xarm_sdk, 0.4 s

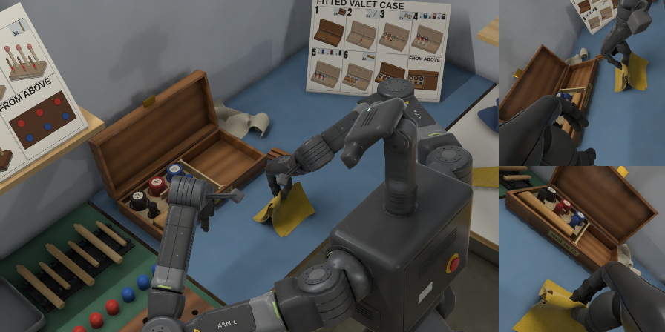R 435 -87 84, 0 0 -100, 100 1 0, 0, tips 15 34 125, 26 47 125, 8 49 126, -10 43 56, -22 42 51. L 439 167 192, 0 0 -100, -64 77 0, 33, tips 15 -23 125, 24 -70 125, 6 -71 125, -10 -40 66, -22 -39 60. Base. Camera -484 926 1496, 51 -51 -69, -73 -68 -5
right.set_servo_cartesian([435.1, -87.4, 84.2, 179.7, 0.0, 90.7])
right.set_gripper_position(0)
right.move_thumb(15.0, 33.6, 124.8)
right.move_index(26.1, 47.0, 124.6)
right.move_middle(7.5, 48.5, 126.1)
right.move_ring(-9.8, 42.8, 55.6)
right.move_little(-22.0, 41.7, 51.2)
left.set_servo_cartesian([439.4, 167.1, 192.5, 179.9, 0.2, -139.9])
left.set_gripper_position(289)
left.move_thumb(15.4, -22.9, 124.5)
left.move_index(23.8, -70.5, 125.3)
left.move_middle(6.2, -70.7, 125.2)
left.move_ring(-9.7, -40.0, 65.8)
left.move_little(-21.5, -39.3, 59.8)
base.move(0.0, 0.0, 0.0)

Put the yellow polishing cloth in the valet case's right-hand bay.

right.set_servo_cartesian([444.0, -91.0, 125.3, 180.3, 0.0, 90.8])
right.move_thumb(18.4, 64.9, 111.5)
right.move_index(19.1, 35.3, 118.9)
right.move_middle(3.9, 33.7, 117.3)
right.move_ring(-9.9, 42.3, 55.8)
right.move_little(-21.7, 41.7, 51.2)
left.set_servo_cartesian([439.2, 166.9, 192.7, 179.9, 0.2, -140.0])
left.set_gripper_position(290)
left.move_thumb(15.4, -23.0, 124.5)
left.move_index(23.4, -71.0, 125.0)
left.move_middle(6.0, -71.3, 124.9)
left.move_ring(-9.7, -39.9, 65.7)
left.move_little(-21.6, -39.5, 59.5)
